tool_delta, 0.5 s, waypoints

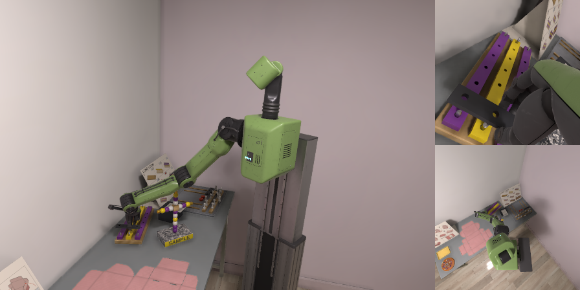R -403 796 1216, -5 100 1, 0 -1 100, 22, tips 15 29 124, 24 65 125, 6 66 125, -11 43 56. Base. Camera 895, 2 26 96, 100 -6 0

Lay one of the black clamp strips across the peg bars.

R500500521500500500485t501511497i499494499m500495498r500500500 B500500500
